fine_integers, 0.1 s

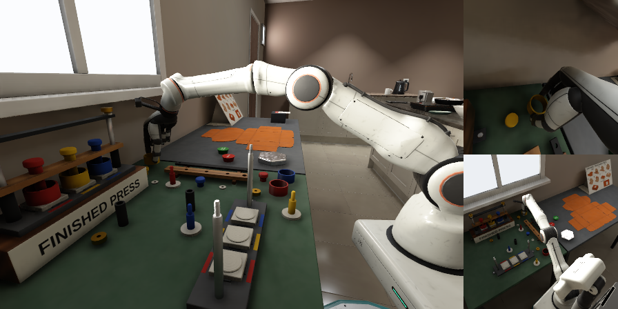R 855 -360 48, 14 11 -99, 62 -78 0, 31, tips 22 30 176, 22 104 178, 9 63 90, -14 59 80, -31 59 73. Base. Camera 509 453 337, 4 -94 -33, -100 -4 0
85465,-36007,4773,-29058,-10087,-2517,3130,2155,3048,17647,2171,10351,17752,910,6265,8995,-1436,5909,8015,-3106,5906,7285,0,0,0

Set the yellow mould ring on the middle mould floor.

84321,-32662,7550,-29057,-10085,-2484,1645,2217,3948,17503,2257,9460,17613,911,6407,8866,-1489,6093,7970,-3090,5979,7223,0,5,-1
